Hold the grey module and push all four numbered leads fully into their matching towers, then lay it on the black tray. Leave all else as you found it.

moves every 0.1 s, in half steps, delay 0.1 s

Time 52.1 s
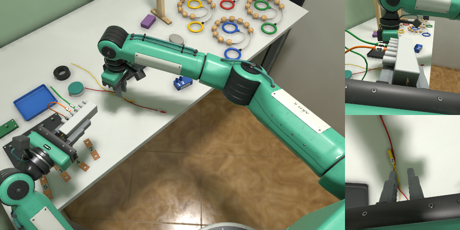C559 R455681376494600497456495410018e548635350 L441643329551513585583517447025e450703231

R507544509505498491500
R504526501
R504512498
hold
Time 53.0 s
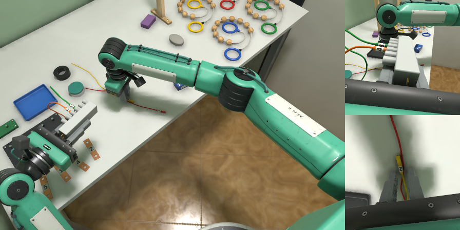C559 R456691379500600500458500409018e545638347 L441643328551513585583517447025e450703231

R502506500500498500497
R505502505500494500500
R509500511500490500500
R510498515500488500500
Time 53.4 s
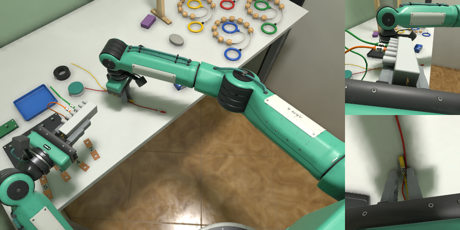C559 R457692380500600500462500407015e544639347 L441643328551513585583517447025e450703231

R510498517500486500500
R508498515500488502500
R507498511500490502500
R507502505
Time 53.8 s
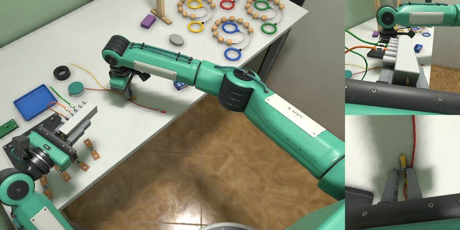C559 R458693384500600500472500404015e545639347 L441643329551513585583517447025e450703231

R504506500
R502506498
hold
hold
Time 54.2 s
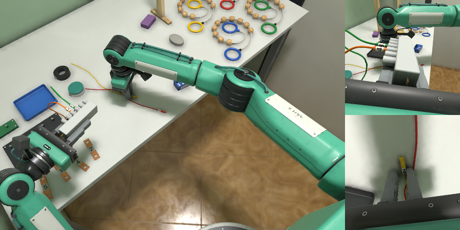C559 R459693384500600500472500404015e545639347 L441643328551513585583517447025e450703231

hold
hold
hold
hold
